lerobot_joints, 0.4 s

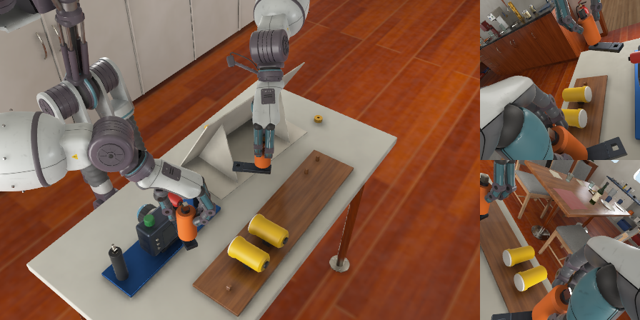R joints 70 67 -71 115 66 -52 17, 623 -261 261, 1 -1 -100, 83 56 0, 34, tips 21 32 153, 34 87 154, 9 86 154. L joints 88 48 -96 114 63 -45 23, 611 58 231, 1 1 -100, -63 78 0, 34, tips 21 -32 153, 34 -86 154, 9 -87 154. Torso joints 558. Base. Camera 1124 -718 1080, -43 57 -70, 80 60 0
{"right_j1.pos": 70.2, "right_j2.pos": 66.8, "right_j3.pos": -71.3, "right_j4.pos": 115.3, "right_j5.pos": 65.5, "right_j6.pos": -51.7, "right_j7.pos": 16.9, "right_grip.pos": 29, "right_thumb_x.pos": 21.2, "right_thumb_y.pos": 32.1, "right_thumb_z.pos": 152.7, "right_index_x.pos": 34.0, "right_index_y.pos": 86.7, "right_index_z.pos": 154.3, "right_middle_x.pos": 8.9, "right_middle_y.pos": 86.4, "right_middle_z.pos": 153.6, "left_j1.pos": 87.8, "left_j2.pos": 48.3, "left_j3.pos": -95.8, "left_j4.pos": 113.8, "left_j5.pos": 62.7, "left_j6.pos": -45.1, "left_j7.pos": 22.9, "left_grip.pos": 29, "left_thumb_x.pos": 21.1, "left_thumb_y.pos": -31.6, "left_thumb_z.pos": 152.9, "left_index_x.pos": 33.5, "left_index_y.pos": -85.9, "left_index_z.pos": 154.5, "left_middle_x.pos": 9.1, "left_middle_y.pos": -86.6, "left_middle_z.pos": 154.4, "t1.pos": 557.9, "forward.pos": 0.0, "left.pos": 0.0, "turn_left.pos": 0.0}

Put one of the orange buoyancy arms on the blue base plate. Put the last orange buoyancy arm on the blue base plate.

{"right_j1.pos": 68.1, "right_j2.pos": 77.4, "right_j3.pos": -70.8, "right_j4.pos": 113.3, "right_j5.pos": 93.4, "right_j6.pos": -47.1, "right_j7.pos": -24.3, "right_grip.pos": 16, "right_thumb_x.pos": 25.0, "right_thumb_y.pos": 62.8, "right_thumb_z.pos": 142.6, "right_index_x.pos": 31.7, "right_index_y.pos": 69.8, "right_index_z.pos": 149.4, "right_middle_x.pos": 8.3, "right_middle_y.pos": 71.6, "right_middle_z.pos": 148.5, "left_j1.pos": 91.0, "left_j2.pos": 40.8, "left_j3.pos": -95.3, "left_j4.pos": 113.8, "left_j5.pos": 77.3, "left_j6.pos": -45.6, "left_j7.pos": 3.7, "left_grip.pos": 16, "left_thumb_x.pos": 24.0, "left_thumb_y.pos": -59.6, "left_thumb_z.pos": 144.9, "left_index_x.pos": 31.7, "left_index_y.pos": -70.9, "left_index_z.pos": 150.5, "left_middle_x.pos": 8.2, "left_middle_y.pos": -71.6, "left_middle_z.pos": 149.4, "t1.pos": 557.2, "forward.pos": -0.1, "left.pos": 0.1, "turn_left.pos": 0.0}
